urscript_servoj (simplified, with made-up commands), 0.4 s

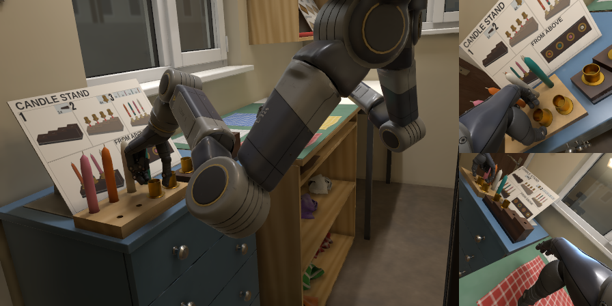R joints 91 24 -55 108 64 -83 -45, 437 -330 842, 27 14 -95, 84 45 31, 96, tips 15 -12 123, 21 106 124, 4 106 125, -13 107 122, -28 104 102. L joints 45 47 -70 101 25 -83 37, 534 177 829, 0 0 -100, -100 -1 0, 46, tips 15 -16 124, 23 -77 125, 7 -78 125, -10 -40 66, -21 -39 59. Torso joints 499. Base. Camera -28 791 1121, 48 -83 -29, -87 -48 -8
right: servoj([1.5816, 0.4126, -0.9657, 1.8792, 1.1238, -1.4409, -0.7937])
right: rq_move(0)
right: set_thumb([0.015, -0.012, 0.123])
right: set_index([0.021, 0.106, 0.124])
right: set_middle([0.004, 0.106, 0.125])
right: set_ring([-0.013, 0.107, 0.122])
right: set_little([-0.028, 0.104, 0.102])
left: servoj([0.7889, 0.8280, -1.2260, 1.7683, 0.4399, -1.4473, 0.6456])
left: rq_move(132)
left: set_thumb([0.015, -0.016, 0.124])
left: set_index([0.023, -0.077, 0.125])
left: set_middle([0.007, -0.078, 0.125])
left: set_ring([-0.010, -0.040, 0.066])
left: set_little([-0.021, -0.039, 0.059])
set_torso([0.499])
set_base([0.000, 0.000, 0.0000])

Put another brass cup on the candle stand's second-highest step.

left: servoj([0.8040, 0.7950, -1.2485, 1.7529, 0.4119, -1.4109, 0.6364])
left: set_ring([-0.010, -0.041, 0.066])
left: set_little([-0.021, -0.040, 0.059])
set_base([0.000, 0.000, -0.0003])
